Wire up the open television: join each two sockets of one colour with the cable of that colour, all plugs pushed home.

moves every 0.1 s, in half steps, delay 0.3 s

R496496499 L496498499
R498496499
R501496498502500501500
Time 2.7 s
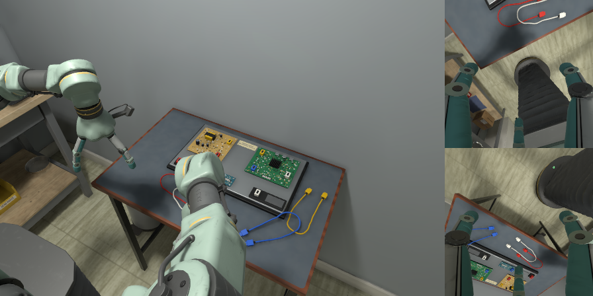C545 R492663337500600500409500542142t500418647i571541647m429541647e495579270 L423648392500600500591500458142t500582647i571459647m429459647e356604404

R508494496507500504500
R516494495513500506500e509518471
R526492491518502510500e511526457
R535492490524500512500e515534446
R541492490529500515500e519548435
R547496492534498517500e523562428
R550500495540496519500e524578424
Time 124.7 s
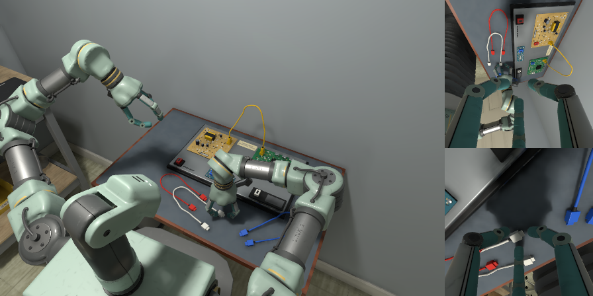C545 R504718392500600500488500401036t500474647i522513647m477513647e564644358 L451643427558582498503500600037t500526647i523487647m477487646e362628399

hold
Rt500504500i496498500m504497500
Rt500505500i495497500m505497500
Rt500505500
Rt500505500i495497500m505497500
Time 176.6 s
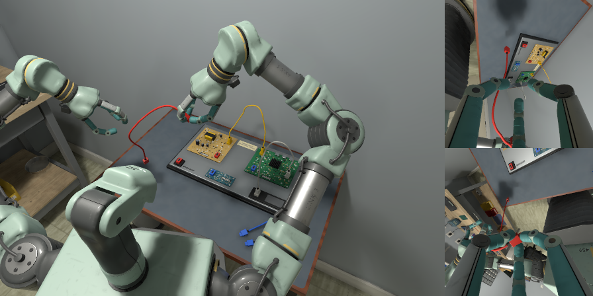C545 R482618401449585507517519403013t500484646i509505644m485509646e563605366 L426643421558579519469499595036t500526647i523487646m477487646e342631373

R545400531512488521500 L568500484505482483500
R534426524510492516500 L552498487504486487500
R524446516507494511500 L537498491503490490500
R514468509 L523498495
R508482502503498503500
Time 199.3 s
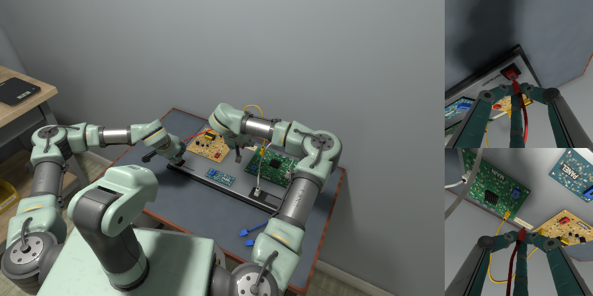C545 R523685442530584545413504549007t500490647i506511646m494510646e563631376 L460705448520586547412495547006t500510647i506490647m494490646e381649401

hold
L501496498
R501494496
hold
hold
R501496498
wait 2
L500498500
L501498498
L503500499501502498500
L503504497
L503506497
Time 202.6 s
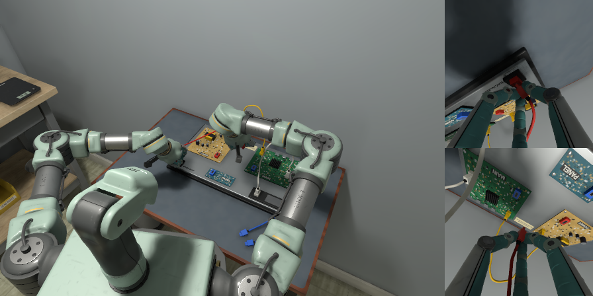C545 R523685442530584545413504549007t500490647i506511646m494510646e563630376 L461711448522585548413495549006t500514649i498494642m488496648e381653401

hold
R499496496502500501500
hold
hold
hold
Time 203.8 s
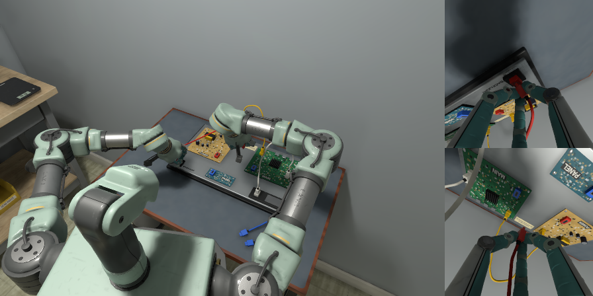C545 R523685443530584546413504549007t500490647i506511646m494510646e563630376 L461710448522586546413496549006t500514649i499494643m489496648e381652401

R501456498 L501480498
R499440496 L501476498
R498426493 L499472497
R493410489 L497462497
R488398484499498502500 L497454497
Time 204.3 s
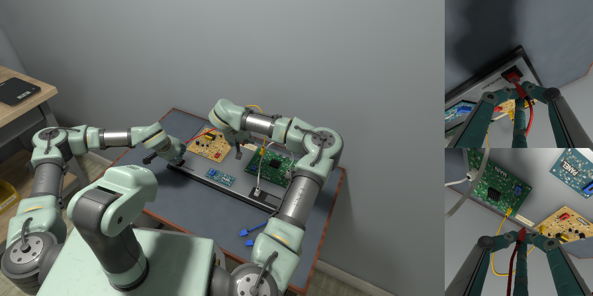C545 R523680443530584546413504549007t500490647i506511646m494510646e563627376 L461707448521586547412495548006t500514649i499494643m489496648e381650401

R480390477495490503500 L497442495
R476386469491482501500 L496436492498502499500
R470386461485468501500 L499430485496508499500
R467388458481456500500 L500430479496516499500
R464392455477442501500 L504432468495526496500
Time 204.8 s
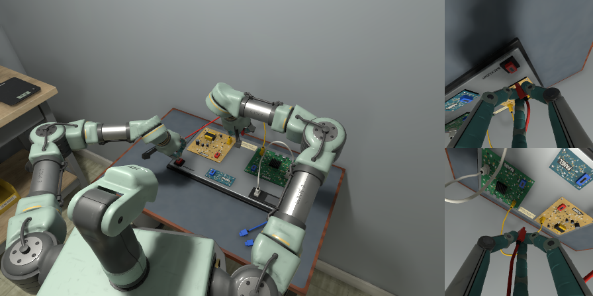C545 R521667441531584545413505549007t500491647i506511646m494510646e561617374 L461701448522586547413495549006t500513649i499493643m489495648e381645401

R462394454472432502500 L506436460495534494500
R460398454472426502500 L511440453494544492500e469478486
R460400454472420502500 L515442446495552490500e467484485
R460402454477418501500 L516442442497556489500e467490485
R460402454478418503500 L517442440498558487500
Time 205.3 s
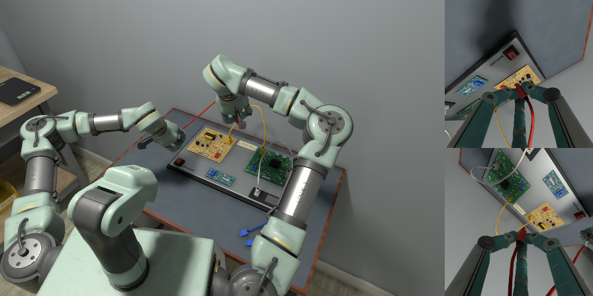C545 R514646434520589541403512520007t500490647i506511646m494510646e559605369 L462687444527586543419497558006t500514649i498493643m488496648e378639400

R460402454482416505500 L516444442500558485500
R460402454486416506500 L516446442501560484500
R460402454489416507500 L516446442504558482500
R460404456491416508500 L516446442504558480500
R461404456494416511500 L517446440507556479500
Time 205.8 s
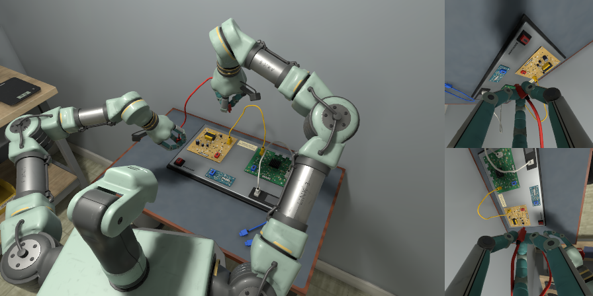C545 R506628425500595530406510467007t500490647i506511646m494510646e556595363 L466676434546584528444504582006t500514649i498493642m488497648e372636397

R462404454496416513500 L516446442507556477500
R462406454500416515500 L516448442508554475500
R463410457501420515500 L516450444508552475500
R468420463504428514500 L514454450507546477500
R472432468504440514500 L511462457509538480500
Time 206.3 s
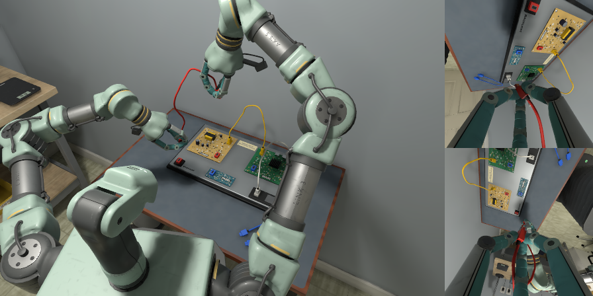C545 R498610417480596519437502422007t500490647i506511646m494510646e550587359 L469666423563577509479506598006t500514649i497494642m488497648e368639395

R479448474505454512500 L510470468507528483500
R485462481503468509500 L507478477506520487500
R492478485503480505500 L507486485502512492500
R497488491
hold
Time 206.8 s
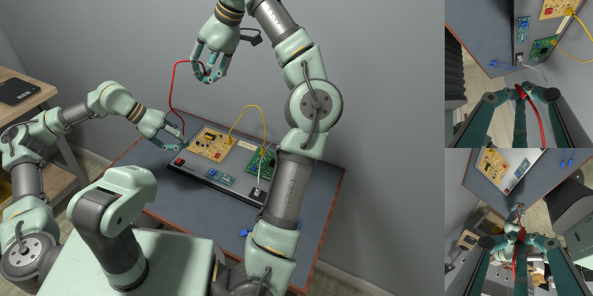C545 R492595410466594508477500403007t500490647i506511646m494510646e542581357 L472658413574567493508501600006t500514649i497494642m488497648e366642395

hold
R501498496
hold
hold
hold
hold
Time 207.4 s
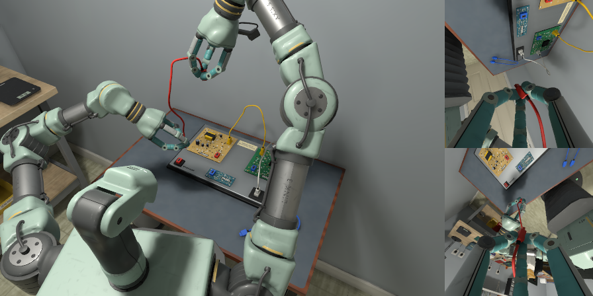C545 R490592409463593505486500401007t500490647i506511646m494510646e540580357 L473657412576564490514500599006t500514649i497494642m488497648e366643395

R501500496 L501498496
R502502494
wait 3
L501498496
hold
hold
Lt500519499i508495506m509499497
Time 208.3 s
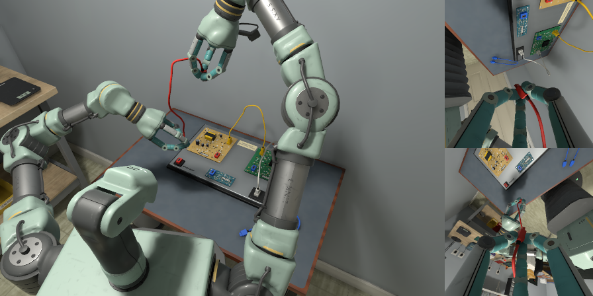C545 R491592408463593505486500401007t500490647i506511646m494510646e541580357 L473657412576564490514500599006t500514649i497494642m488497648e366643395

Lt500515495i511493508m513498495
Lt500515495i512491509m517497493
Lt500519495i503497502m507499497
Lt500511501i498505498m498501501
Lt500504503i497509496m493501503
Lt500497503
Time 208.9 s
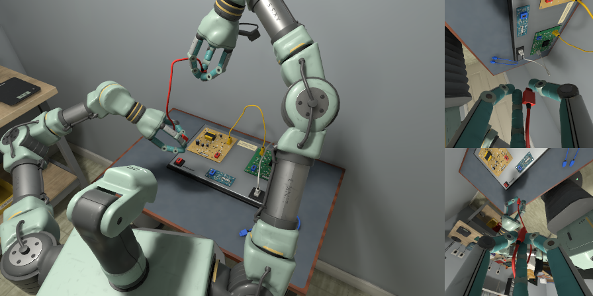C545 R491593408463593505486500401007t500490647i506511646m494510646e541580357 L473657412576564490514500599018t500529644i509486651m500495644e366643395

Lt500496501i499505497
hold
Li499502499
Lt500499500
hold
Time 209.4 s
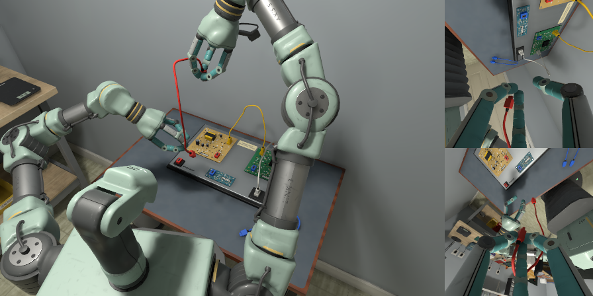C545 R491592408463593505486500401007t500490647i506511646m494510646e541580357 L473657412576564490514500599019t500535646i508495647m493496646e366643395

hold
hold
L496492499
L488486498
L475474500
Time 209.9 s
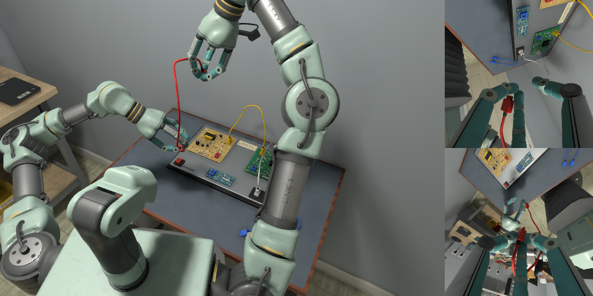C545 R491592408463593505486500401007t500490647i506511646m494510646e541580357 L473657412576564490514500599018t500534646i508496647m493496647e366643395

L461466502
L453458504
L448454505
L446452506
L450452505
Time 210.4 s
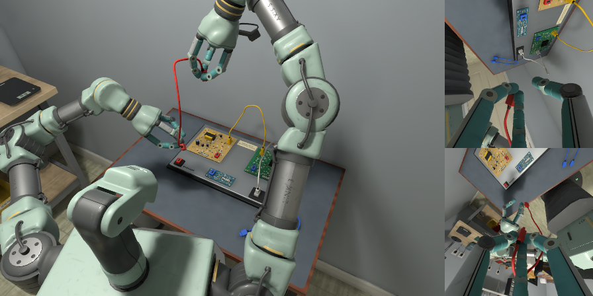C545 R491592408463593505486500401007t500490647i506511646m494510646e541580357 L469653412576564490513500599018t500534646i508496647m493496647e365642394

L459460504
L470470501
L482482498
hold
hold
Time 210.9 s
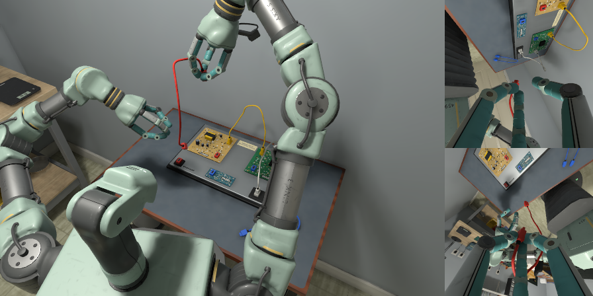C545 R490592408463593505486500401007t500490647i506511646m494510646e541580357 L460646414576564490513500599018t500534646i508496647m493496647e359638390

L501496498
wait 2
L504496495506504502500
L505492491513508504500
L508488488525518508500
L512482483535526509500
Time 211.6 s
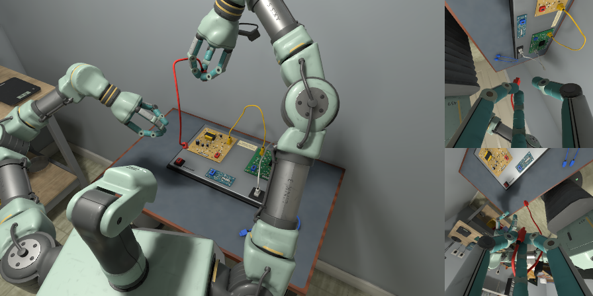C545 R491592408463593505486500401007t500490647i506511646m494510646e541580357 L458644414576564490514500599018t500534646i508496647m493496647e358637389

L515476480546536513500
L518472476553544517500
L519468474557550518500
L519468473558552521500
L519468473557554520500
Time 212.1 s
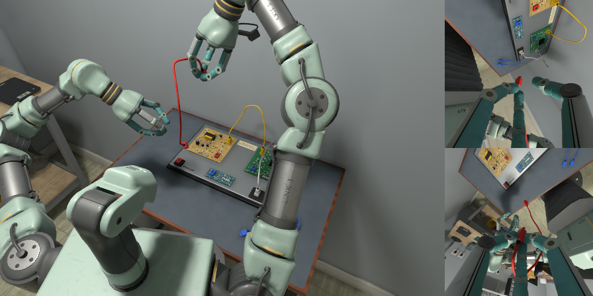C545 R490592408463593505486500401007t500490647i506511646m494510646e541580357 L459642412572569492525485596018t500534646i508496647m493496647e360633390

L519470473556556522500
L521474475553558523500
L520480477552560523500
L521490481549562524500
L522502484547562525500
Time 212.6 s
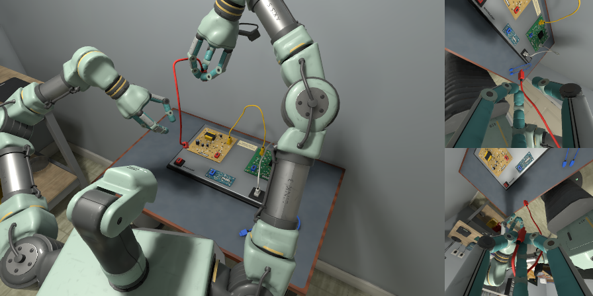C545 R491592408463593505486500401007t500490647i506511646m494510646e541580357 L462637408560580497558459571018t500534646i508496647m493496647e367622391

L523518488543560524500
L526530491539556523500
L527542494529546520500
L527546496522536515500
L526550498514522509500
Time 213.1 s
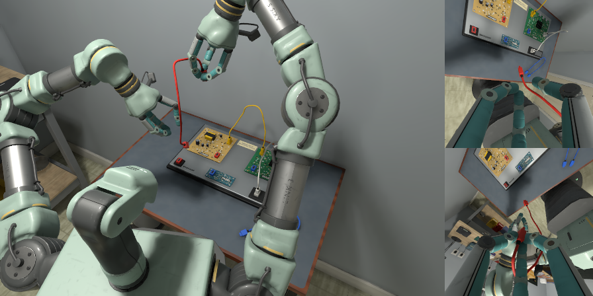C545 R491592408463593505486500401007t500490647i506511646m494510646e541580357 L465636405548588502583454531018t500534646i508496647m493496647e375612391

L523550499509512505500
L521546498
L519540500502502501500
L515530499
L511520499
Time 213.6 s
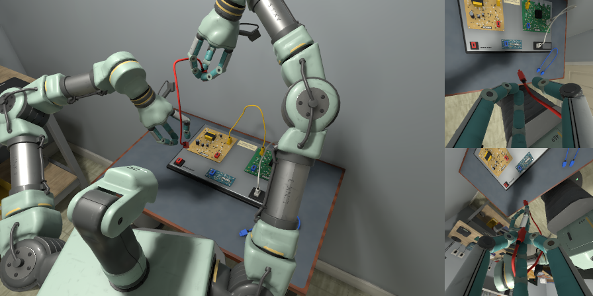C545 R491593408463593505486500401007t500490647i506511646m494510646e541580357 L470645405539592506592461500018t500534646i508496647m493496647e381612394

L505512497
hold
hold
hold
hold
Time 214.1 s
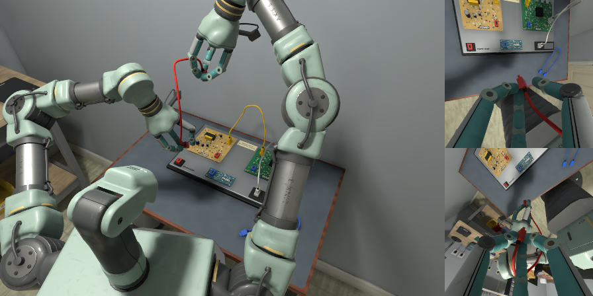C545 R491593408463593505486500401007t500490647i506511646m494510646e541580357 L473651405539592506592461499018t500534646i508496647m493496647e382616396

L501498498502500501500
L503498499504502501500
L502498501506502502500
L504498501508502502500
hold
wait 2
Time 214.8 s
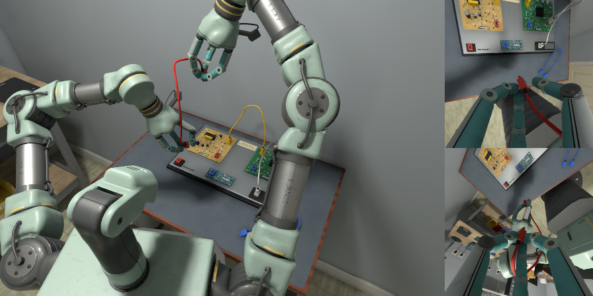C545 R491592408463593505486500401007t500490647i506511646m494510646e541580357 L473652405539592507592462498018t500534646i508496647m493496647e383616396

hold
Lt500479500i496502497m503502497
Lt500478501
Lt500477499m503502498
Lt500476495m503501499
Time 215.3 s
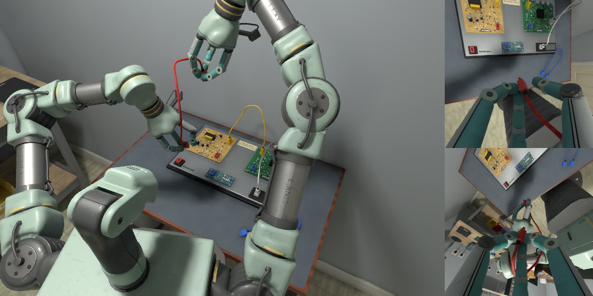C545 R491592408463593505486500401007t500490647i506511646m494510646e541580357 L473652406538592510593462496018t500534646i508496647m493496646e383615396

Lt500471489i495505496m506504497
Lt500468485i493510494m508509495
Lt500463476i490517491m510516492
Lt500462469i488524487m511523488
Lt500463467i487530483m513530483
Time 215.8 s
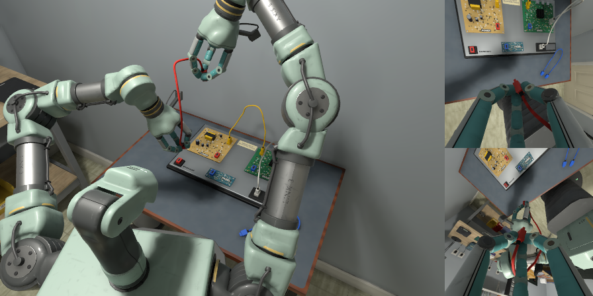C545 R491592408463593505486500401007t500490647i506511646m494510646e541580357 L473652406538592510593462496007t500511649i507490647m494490647e383615396

Lt500465468i486530482m514530481
hold
hold
hold
hold
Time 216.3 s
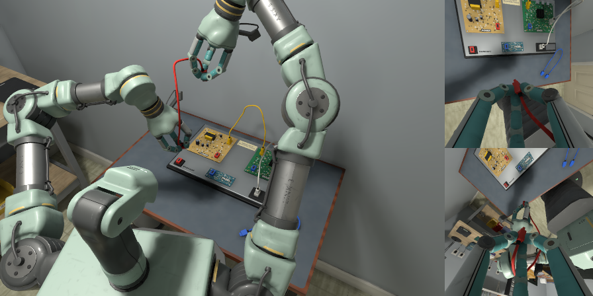C545 R491592408463593505486500401007t500490647i506511646m494510646e541580357 L473652406538592509593462496006t500511648i507491646m495491646e383615396

R502506501500504500500 L497498501500494500500
R503514505499510497500 L494498506498488499500
R502530513497522495500 L486498517494474498500
R503544522498532493500 L479498525490462497500
R505562531497544491500 L473498538489448496500
R506576540497554489500 L467498546485436493500
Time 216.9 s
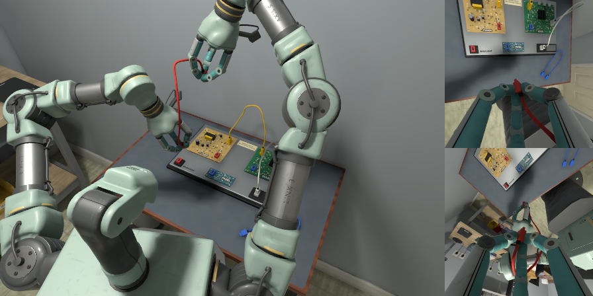C545 R491594409464593506484500401007t500490647i506511646m494510646e542581357 L473652406538592510593462499006t500511647i507491646m495491646e383615396

R505588544498562487500 L462498555483426493500
R506594548498568487500 L458498558484420491500
R506596548500570487500 L458498560483418488500
R507598551502572488500 L458496560483416486500
R507598551506572489500 L458496560484416484500
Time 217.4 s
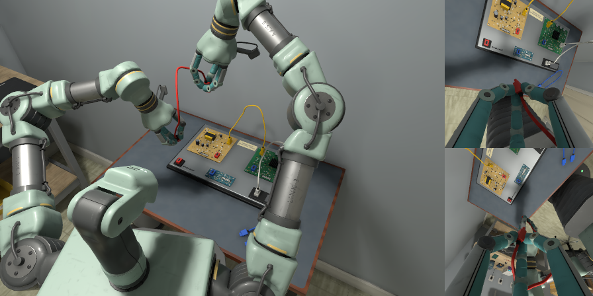C545 R492607416474595514454500411007t500490647i506511646m494510646e546586360 L467652415536592516584461536006t500511647i507491646m495491646e380616395

R507600551507572492500 L458496560484416484500
R507600551511572493500 L458498560485416483500
R509600551512572495500 L458498560485416481500
R509598551514572496500 L458498560488416479500
R509598551516570497500 L458498560488418479500
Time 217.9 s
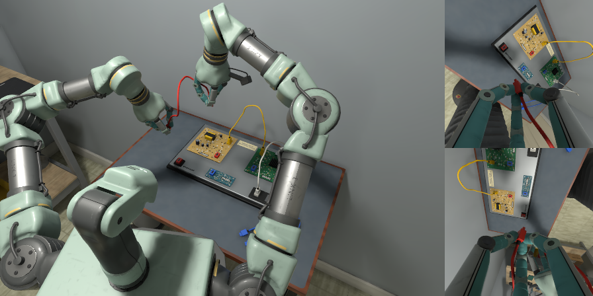C545 R494626427490596524419506442007t500490647i506511646m494510646e548593366 L459652427533591525548461578006t500511647i507491646m495491646e375618394

R507598551518570497500 L458498560486418477500
R507600551521570500500 L458498560487418475500
R507600551523570501500 L460498561488418473500
R508602549525568502500 L460502559490418472500
R507602544527566502500 L464510554490420472500
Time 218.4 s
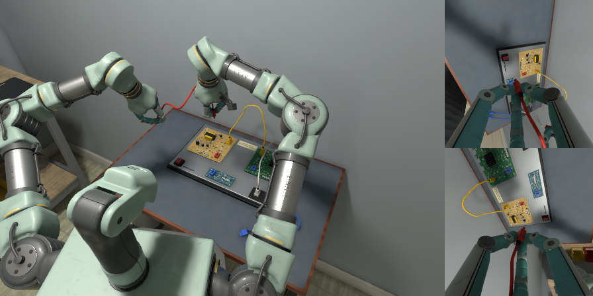C545 R496645438507594534402512485007t500490647i506511646m494510646e546602373 L451652439530589533495466594006t500511647i507491646m495491646e372620393

R506604540528562505500 L466520548491420470500
R506608535526554504500 L472532542491422468500
R505612531522546505500 L476546534491424468500
R506616527516534503500 L480564531493432470500
R505620525512524502500 L480580529494440473500
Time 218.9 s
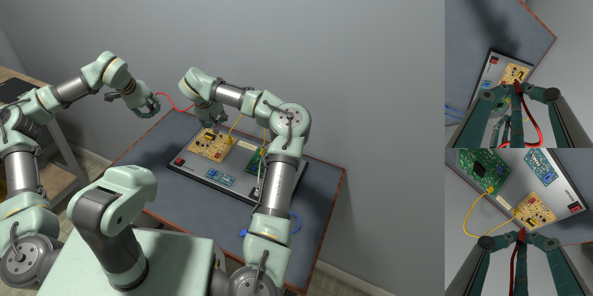C545 R497663446521588542404510526007t500490647i506511646m494510646e542613380 L444653450526587541447478582006t500511647i507491646m495491646e370625393

R506620521 L481596527496454480500
R505618518 L483604526497466484500
R504606514502502501500 L485602520499480491500
R503590509 L489594515
R505568504 L493574510
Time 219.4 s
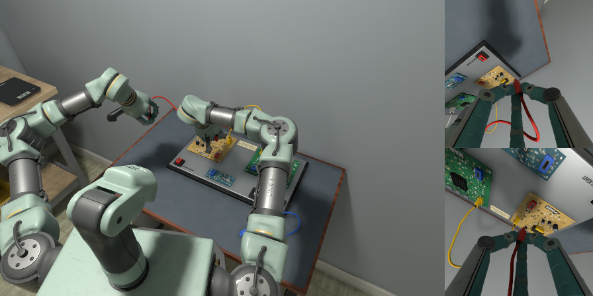C545 R498688453530584545413504549007t500490647i506511646m494510646e539628386 L439668457523585548413496549006t500511647i507491646m495491646e367636395

R504546501 L496554505
R503526499 L500532500
L501514498
hold
hold
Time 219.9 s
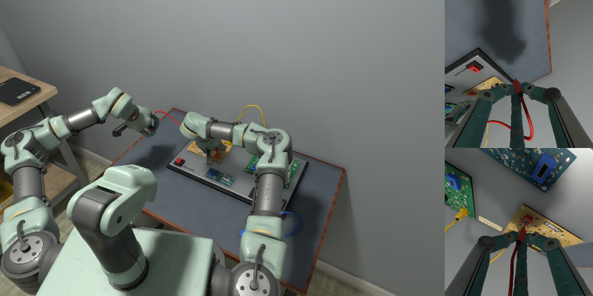C545 R499703455530584545413504549007t500490647i506511646m494510646e538640388 L436684461522584549410498543006t500511647i507491646m495491646e365647394

R501498496
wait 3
R503496497
hold
R503494499
hold
R503496499
hold
hold
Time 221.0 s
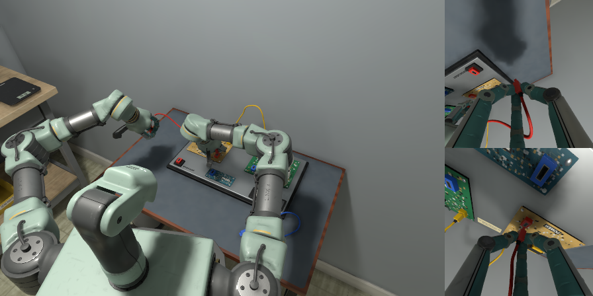C545 R499704455530584546413504549007t500490647i506511646m494510646e538641388 L436686461522584549410498543006t500511647i507491646m495491646e365649394

R499502502
R499506504501500503500
R498508506
R499508502
R502508501
R501508498
